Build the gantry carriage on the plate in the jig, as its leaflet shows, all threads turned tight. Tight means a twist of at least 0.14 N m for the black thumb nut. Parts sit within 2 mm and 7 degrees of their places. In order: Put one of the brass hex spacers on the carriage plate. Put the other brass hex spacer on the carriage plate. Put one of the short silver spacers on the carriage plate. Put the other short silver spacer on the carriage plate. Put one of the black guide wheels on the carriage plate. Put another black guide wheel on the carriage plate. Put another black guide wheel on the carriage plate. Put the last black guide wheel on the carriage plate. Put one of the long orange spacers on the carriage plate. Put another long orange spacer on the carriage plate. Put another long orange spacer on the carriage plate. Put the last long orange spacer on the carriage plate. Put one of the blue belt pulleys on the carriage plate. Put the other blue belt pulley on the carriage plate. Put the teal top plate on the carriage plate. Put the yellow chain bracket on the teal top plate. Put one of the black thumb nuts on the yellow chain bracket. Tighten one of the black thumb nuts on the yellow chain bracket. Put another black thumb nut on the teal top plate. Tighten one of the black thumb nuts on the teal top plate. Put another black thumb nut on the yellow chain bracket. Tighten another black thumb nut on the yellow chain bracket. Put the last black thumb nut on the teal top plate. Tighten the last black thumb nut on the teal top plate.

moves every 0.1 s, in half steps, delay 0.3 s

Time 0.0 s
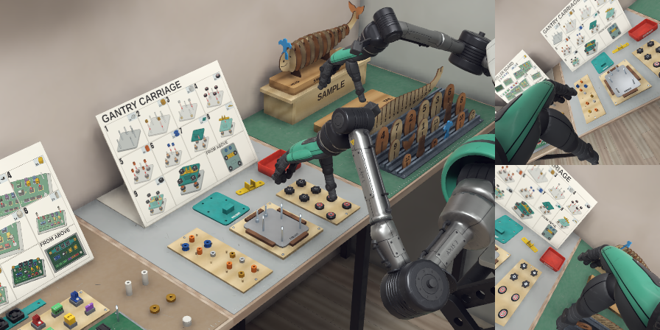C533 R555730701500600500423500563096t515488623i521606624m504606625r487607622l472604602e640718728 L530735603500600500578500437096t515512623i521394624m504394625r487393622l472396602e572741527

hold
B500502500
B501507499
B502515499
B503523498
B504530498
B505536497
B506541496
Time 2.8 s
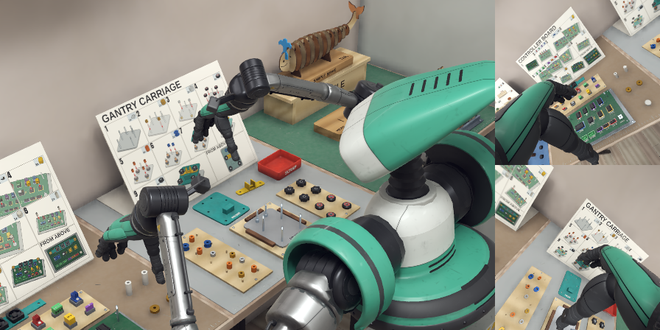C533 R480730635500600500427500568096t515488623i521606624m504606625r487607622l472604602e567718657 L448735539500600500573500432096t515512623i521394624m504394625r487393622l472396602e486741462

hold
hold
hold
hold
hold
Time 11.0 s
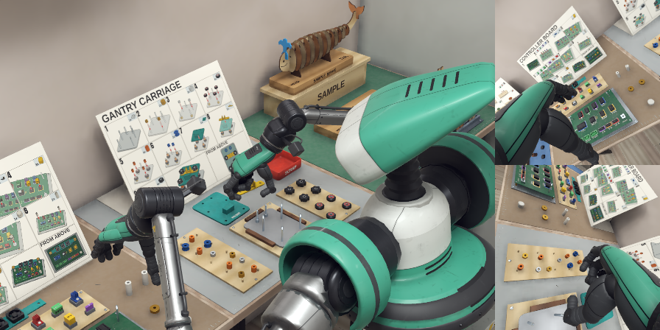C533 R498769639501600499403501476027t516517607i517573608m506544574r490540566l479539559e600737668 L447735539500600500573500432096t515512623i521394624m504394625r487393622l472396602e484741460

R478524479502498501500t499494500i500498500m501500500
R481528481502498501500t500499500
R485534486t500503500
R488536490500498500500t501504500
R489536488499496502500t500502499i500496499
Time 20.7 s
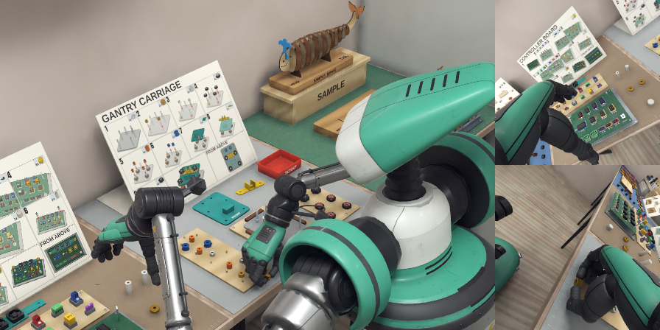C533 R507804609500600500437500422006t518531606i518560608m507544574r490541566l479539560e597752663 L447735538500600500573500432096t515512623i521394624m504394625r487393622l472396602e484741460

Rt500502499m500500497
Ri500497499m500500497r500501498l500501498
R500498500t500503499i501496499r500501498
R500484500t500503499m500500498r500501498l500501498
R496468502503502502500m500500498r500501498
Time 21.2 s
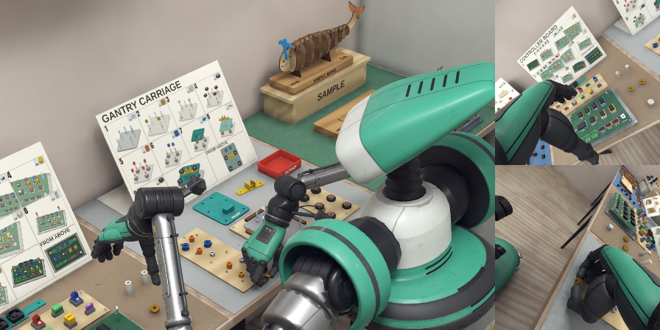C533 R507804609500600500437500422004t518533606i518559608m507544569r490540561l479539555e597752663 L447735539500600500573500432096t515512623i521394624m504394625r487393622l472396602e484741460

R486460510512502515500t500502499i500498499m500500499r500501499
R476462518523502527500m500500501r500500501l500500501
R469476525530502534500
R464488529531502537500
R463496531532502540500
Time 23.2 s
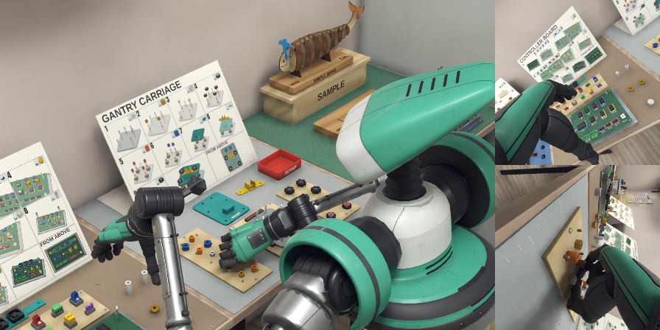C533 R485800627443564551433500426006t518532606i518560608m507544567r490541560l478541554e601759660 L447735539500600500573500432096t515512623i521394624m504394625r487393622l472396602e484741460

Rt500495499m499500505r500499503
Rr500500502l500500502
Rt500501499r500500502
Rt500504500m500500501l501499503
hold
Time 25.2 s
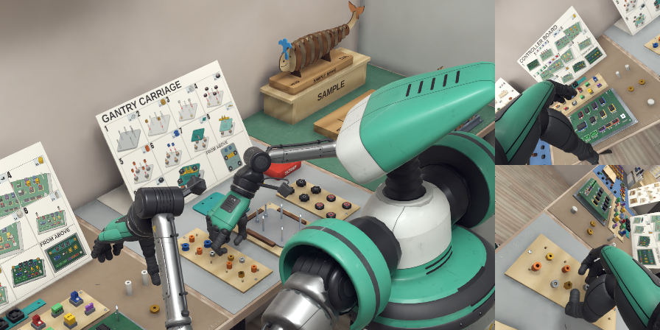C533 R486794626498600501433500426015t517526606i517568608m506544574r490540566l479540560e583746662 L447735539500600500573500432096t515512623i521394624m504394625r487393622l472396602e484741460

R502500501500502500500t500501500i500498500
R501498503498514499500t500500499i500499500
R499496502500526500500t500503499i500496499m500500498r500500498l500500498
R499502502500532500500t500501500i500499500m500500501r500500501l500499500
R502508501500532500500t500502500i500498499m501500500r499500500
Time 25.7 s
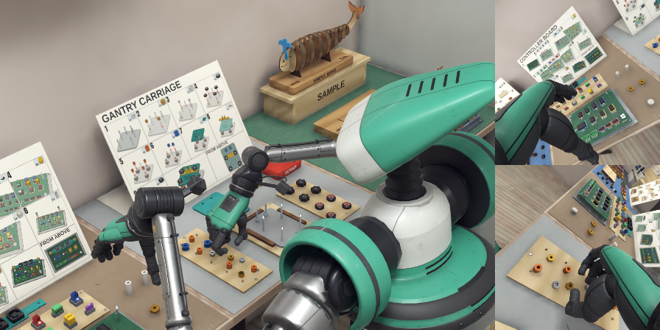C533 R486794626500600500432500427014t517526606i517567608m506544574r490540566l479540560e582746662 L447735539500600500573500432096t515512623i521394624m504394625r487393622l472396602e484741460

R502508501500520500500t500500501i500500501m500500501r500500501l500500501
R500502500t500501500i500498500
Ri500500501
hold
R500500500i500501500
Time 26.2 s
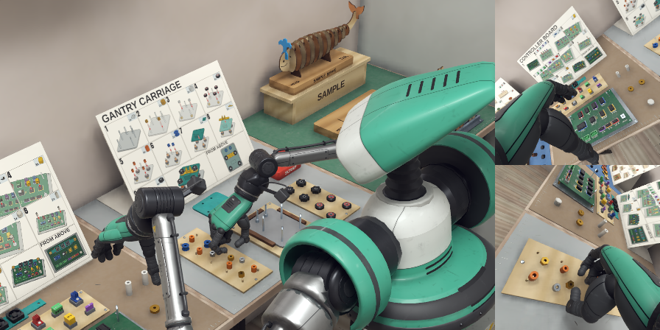C533 R486795626500600500417500445011t517528606i517565608m506543574r490540566l478539559e586746663 L447735539500600500573500432096t515512623i521394624m504394625r487393622l472396602e484741460

R500510500
R500520500500498500500
R500526500e500504500
R500528500500498500500
R500522500
R500516500
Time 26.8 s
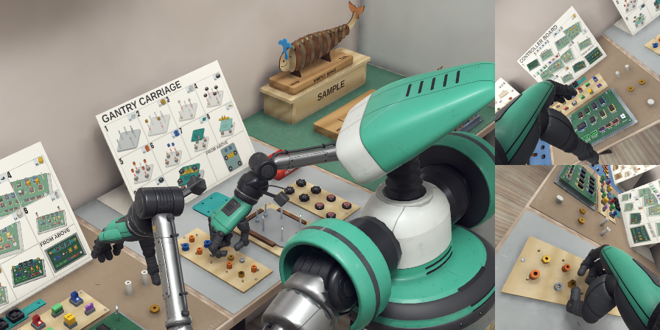C533 R486798626500600500417500444011t517529606i518565608m506543574r490540566l478539560e586747662 L447735539500600500573500432096t515512623i521394624m504394625r487393622l472396602e484741460

R502508501
hold
Rt500502501i500498501
Rt500504501i500496501
Rt500504500i500496500
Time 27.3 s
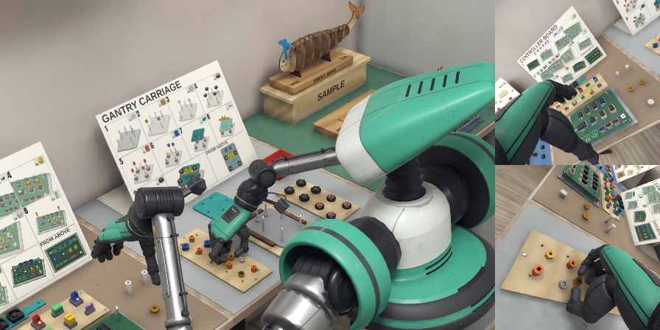C533 R486802626500600500417500444011t517529606i518565607m506543574r490540566l478539560e586748662 L447735538500600500573500432096t515512623i521394624m504394625r487393622l472396602e484741460

Rt500503500i500495500
Ri500495500
Rt500502500
Rt500501500
R500504500t500500499i500499499
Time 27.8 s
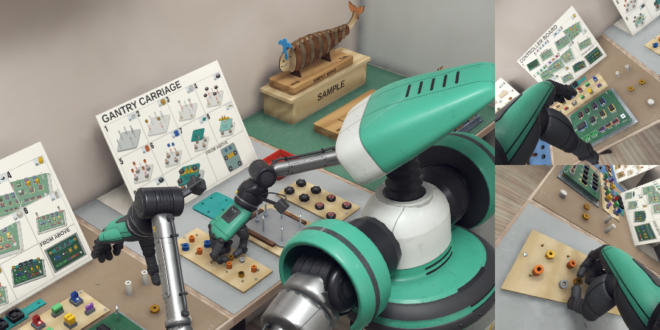C533 R486802626500600500417500444004t517533607i518561607m506543574r490540566l478539560e586748662 L447735538500600500573500432096t515512623i521394624m504394625r487393622l472396602e484741460

Rt501501498i501497498m500500497r500500497l501500497
hold
Rt501503499i501497500m500500497r500500497
R503502499i500497500m500500497r500500497l500500498
Rm500500497l500500498
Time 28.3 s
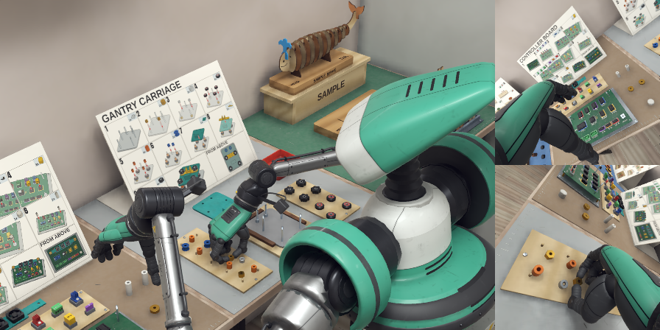C533 R486802626500600500417500444003t517534606i519559607m506543572r490540564l479539558e586748662 L447735538500600500573500432096t515512623i521394624m504394625r487393622l472396602e484741460

R503500499t500503499i500496499m500500497r500500497l500500498
R502490501m500500497r500500497l500501498
R503478502500498500500m500500497r500501498
R520464510500488500500
R540458519500476500500m500501498r499501499l500501499
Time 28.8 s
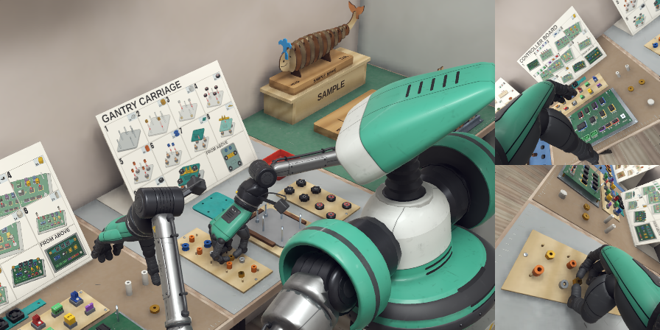C533 R486802626500600500417500444002t518534606i518558607m506544567r491540560l479539555e586748662 L447735538500600500573500432096t515512623i521394624m504394625r487393622l472396602e484741460

R555460526500460500500
R563466531500448500500
R568472535500442500500r500501499l500500499
R568476535498440499500
R566478534498444499500e517486506
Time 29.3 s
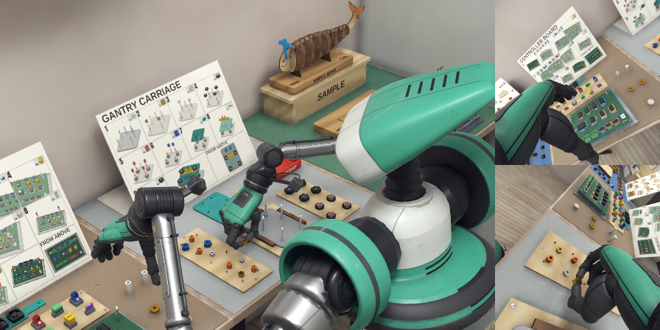C533 R496793631500600501432500427003t518534606i518558608m506544564r490541558l478541553e591745664 L447735539500600500573500432096t515512623i521394624m504394625r487393622l472396602e484741460

R561482530499450497500e517484506
R550490523499468497500
R535500516499484497500
R518502509
hold
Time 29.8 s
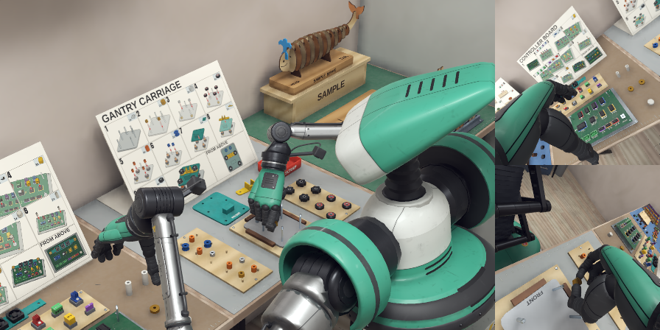C533 R513787639499600500475500403003t518534606i518558608m506545564r490542557l478541552e598742666 L447735539500600500573500432096t515512623i521394624m504394625r487393622l472396602e484741460

hold
hold
R498506499
R498512499
R500522500
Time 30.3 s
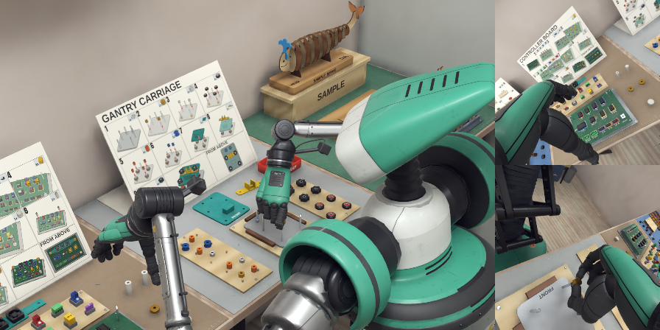C533 R516787641500600500479500402003t518534606i518558608m506545564r490542557l478541552e600742667 L447735539500600500573500432096t515512623i521394624m504394625r487393622l472396602e484741460

R500530500
R502536501502500501500
R502540501
R500536500
R500526500
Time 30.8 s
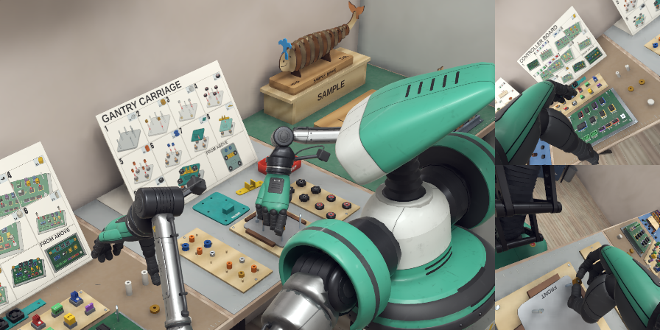C533 R516793641500600500479500402003t518534606i518558608m506545564r490542557l478541552e600744666 L447735538500600500573500432096t515512623i521394624m504394625r487393622l472396602e484741460

R500514500t500501500i500499500
Rt500499500i500501500
R500500500t500498500
Rt500498500i500502499
Rt500497501i500503500
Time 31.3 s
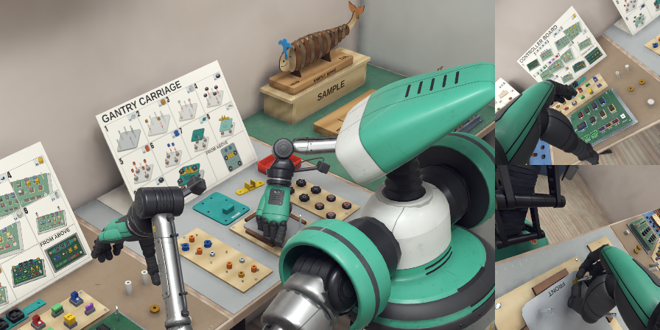C533 R516800641500600501479501402003t518534606i518558608m506545564r490542557l478541552e600747665 L447735539500600500573500432096t515512623i521394624m504394625r487393622l472396602e484741460

Rt500496500i499506500m500500502r500500501l500500501
Rm500499505r500500502
Rm500499507r500498506l501498506
Rm500500506
Rm500500505r500500504l500500503
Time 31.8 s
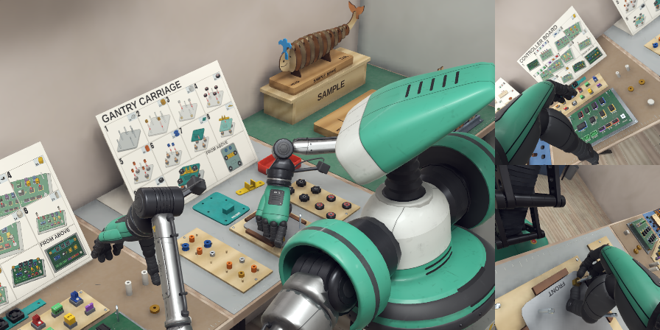C533 R516800641500600501479501402010t518529607i518564608m506544565r490542558l478541552e600747665 L447735539500600500573500432096t515512623i521394624m504394625r487393622l472396602e484741460

Rr500500502l500500502
Rr500500502
Rm500500501r500500502
Rl501500501
R500496500r500500501
R500480500
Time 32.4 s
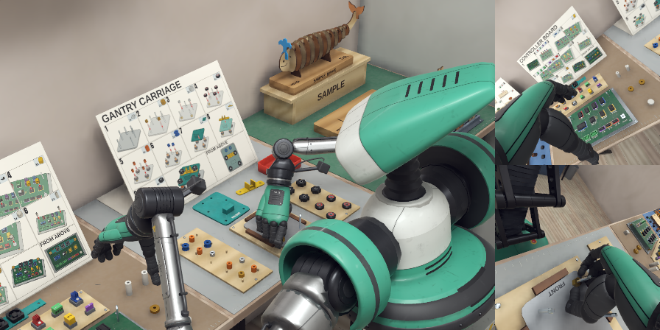C533 R516800641500600501479501402012t518528606i517566608m506543574r490540565l478539559e600747665 L447735539500600500573500432096t515512623i521394624m504394625r487393622l472396602e484741460

R498460499
R494440491e494474506
R485436479
R464464453
R444500428
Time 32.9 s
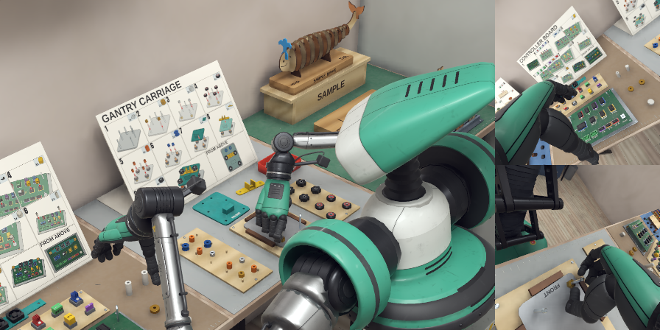C533 R516794641500600501479501402012t518528606i517566608m506543574r490540566l479539559e600746666 L447735539500600500573500432096t515512623i521394624m504394625r487393622l472396602e484741460

R433518416
R435524417499502502500e429512477
R442524424499502502500e437508476
R452520435
R462518452
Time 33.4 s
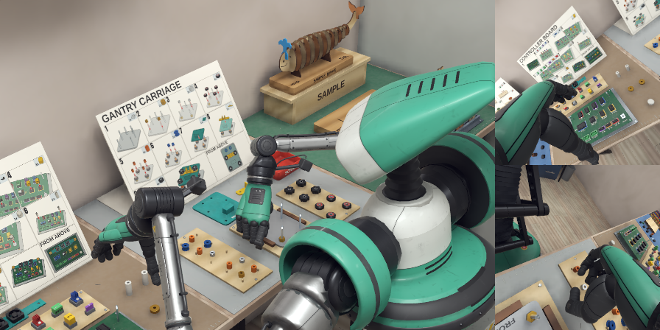C533 R503790624500600501479501402012t518528606i517566608m506543574r490540566l479539559e588745664 L447735539500600500573500432096t515512623i521394624m504394625r487393622l472396602e484741460

R475514469
R488506485
R498502496
hold
hold
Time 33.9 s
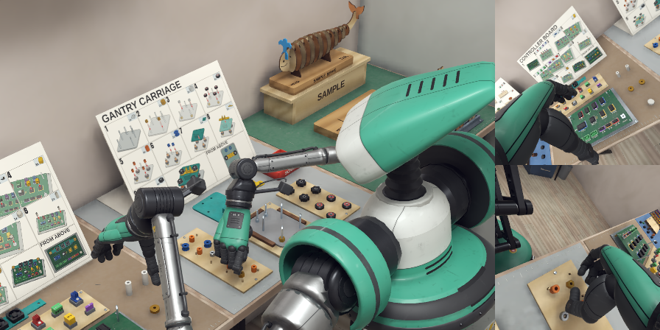C533 R492795610500600500478500402012t518528606i517566608m506543574r490540566l479539559e574747658 L447735539500600500573500432096t515512623i521394624m504394625r487393622l472396602e484741460

R500508500
R500520500500498500500
R502526501
R502526501500498500500
R500524500
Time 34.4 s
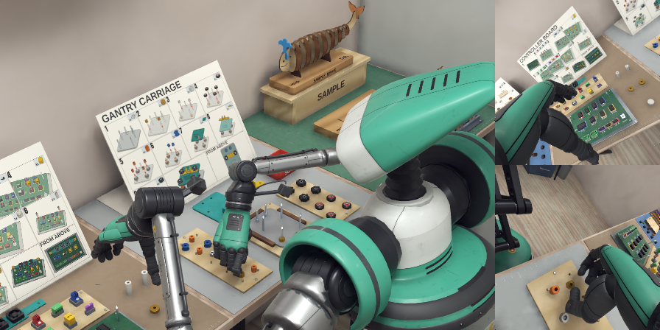C533 R492797610500600500478500402012t518528606i517566608m506543574r490540566l479539559e574748657 L447735539500600500573500432096t515512623i521394624m504394625r487393622l472396602e484741460

R501518498
hold
R502504501t499500500
Rt499502500i500498501
Rt499504500i500496501
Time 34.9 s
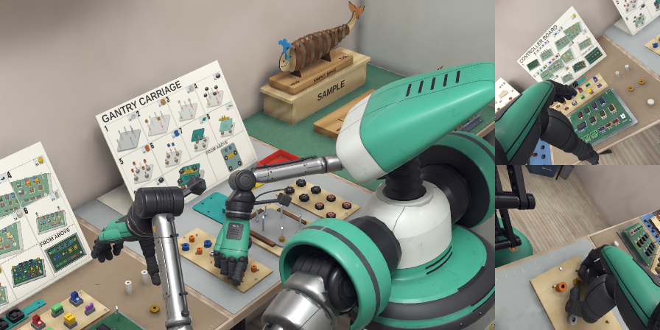C533 R492802610500600500479500402011t518528606i518565607m506543574r490540566l479539559e574751656 L447735538500600500573500432096t515512623i521394624m504394625r487393622l472396602e484741460

Rt500504500
R502504501i500495500
Rt500502500i500495500
Rt500502500
Rt500502500i500496500
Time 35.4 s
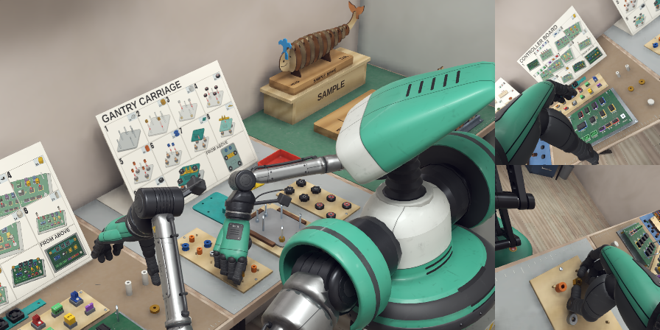C533 R492802610500600500479500402006t517532606i518562608m506543574r490540566l479539559e574751656 L447735538500600500573500432096t515512623i521394624m504394625r487393622l472396602e484741460

Rt500499500i500499500
Rt501501499i501497499m500500498r500500498l500500499
Rt501502498m500500497r500500497l500500497
Rt501503498i501496499m500500497
Rt500503499m500500497r500500497l501500497
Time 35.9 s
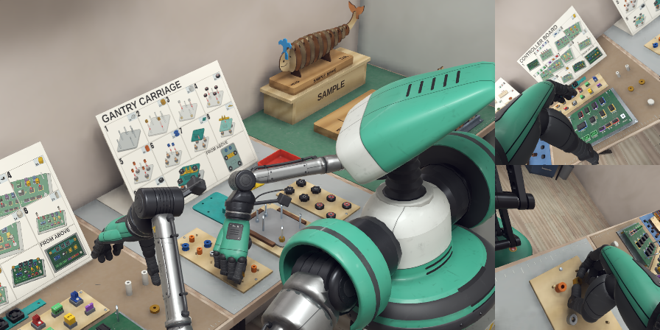C533 R492802610500600500479500402003t517533606i518560607m506543574r490540566l479539559e574751656 L447735538500600500573500432096t515512623i521394624m504394625r487393622l472396602e484741460

Rm500500497r500500497
Rm500500497l500500498
Rm500500497r500500497l500500498
R503502502i500496499m500500497l500501498
R503490502r500501498
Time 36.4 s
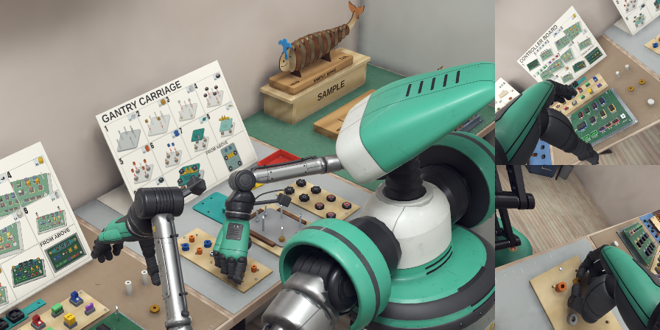C533 R492802610500600500479500402002t518534606i519559607m506543569r490540561l479539555e574751656 L447735538500600500573500432096t515512623i521394624m504394625r487393622l472396602e484741460

R503476502
R510458511t500503499m500501499l500501499e509478515
R521448523r499501499e520472520
R537452543t500502499i500498499m500501500e540478526
R549460560m500500502r500501501l500500501e555482529
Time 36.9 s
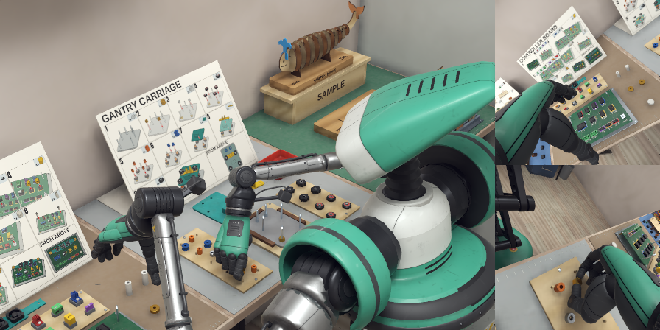C533 R493799611500600500479500402002t518534606i518558608m506543566r490541559l479540553e574750656 L447735539500600500573500432096t515512623i521394624m504394625r487393622l472396602e484741460

R560474570r500500502l500499502e565486528
R560478573e568486523
R562486574m500500501e567488518
R562492574t500503499i500496498e566490512
R562494574500502500500i501496498m500500499r500500499l501500499e563488510
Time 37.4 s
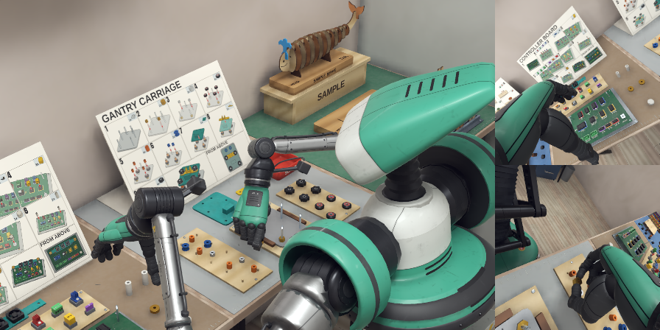C533 R505788625499600500479500402003t518534606i518558608m506544567r490542559l478540554e586744664 L447735539500600500573500432096t515512623i521394624m504394625r487393622l472396602e484741460

R560494573r500501498l501501499
R553498565i500497499
R543500554
R532504540
R521506526t501502500m500500501r500499501l500499501
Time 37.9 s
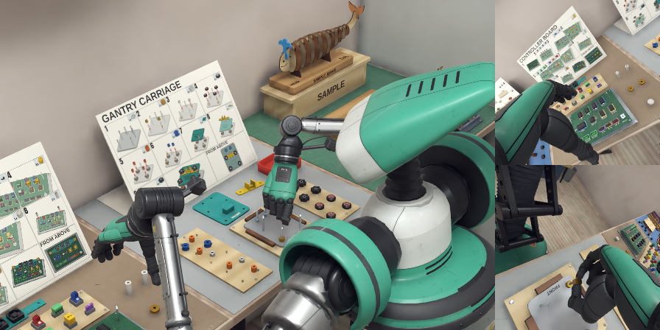C533 R521786645499600500478500402002t517534606i519558608m506544566r490542559l479541553e604741667 L447735539500600500573500432096t515512623i521394624m504394625r487393622l472396602e484741460

R511506512
Rm500500502r500499501
R500500500501500498500r500500501
hold
hold
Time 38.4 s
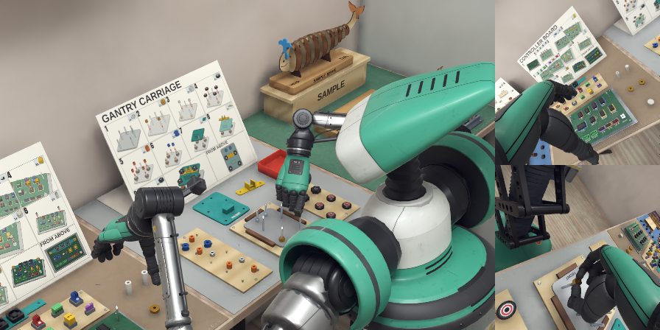C533 R528787653499600500478500402003t518534607i518558608m507544567r490541559l478540554e611740667 L447735539500600500573500432096t515512623i521394624m504394625r487393622l472396602e484741460

R498506499
R498512499
R500520500
R500528500
R500536500
